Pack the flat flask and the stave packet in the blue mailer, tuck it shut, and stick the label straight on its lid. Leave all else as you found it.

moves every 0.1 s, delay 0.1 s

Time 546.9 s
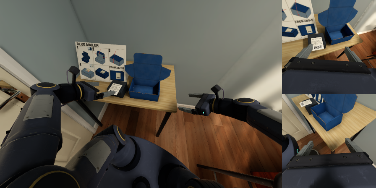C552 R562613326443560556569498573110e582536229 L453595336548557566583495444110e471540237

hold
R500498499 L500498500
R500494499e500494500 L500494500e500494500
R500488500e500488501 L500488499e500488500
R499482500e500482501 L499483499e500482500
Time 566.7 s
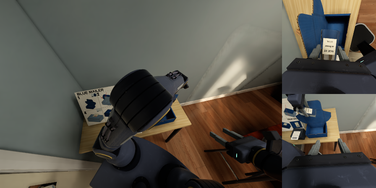C552 R589615285482564574597500524060e571556172 L538634342493598520514521403057e501539278

L512553498494498485500
L509552499494497485500
L507547499494497486500
L504535499495498489500
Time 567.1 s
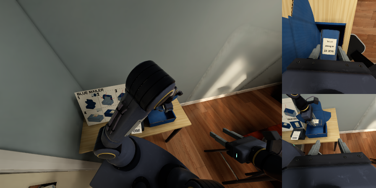C552 R589615285482564574597500524060e571556172 L545659341514598511521508402057e505543292

L501520500497499492500
L500509500
hold
hold
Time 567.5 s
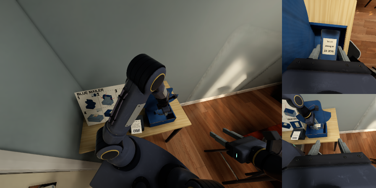C552 R589615285482564574597500524060e571556172 L547670340525597506524500403057e503547306

hold
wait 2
L498499500
L497500500
hold
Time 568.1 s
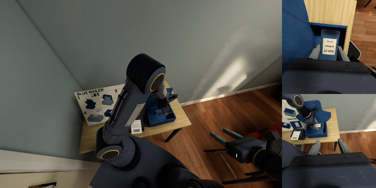C552 R589615285482564574597500524060e571556172 L547670341525597506523500403057e503547306

hold
hold
L499507500
L500516500
L500525500
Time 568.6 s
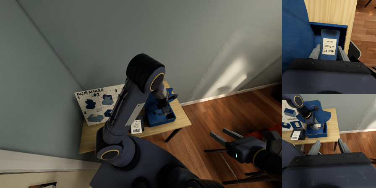C552 R589615285482564574597500524060e571556172 L546671341525597506523500403057e504548307

L500530500
L499533499
L499531499
L499524500
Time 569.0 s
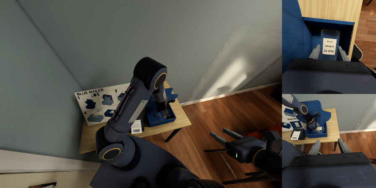C552 R589615285482564574597500524060e571556172 L547682341525597506523500403057e508556316

L499517500
L498512500
L498510499500501499515
hold
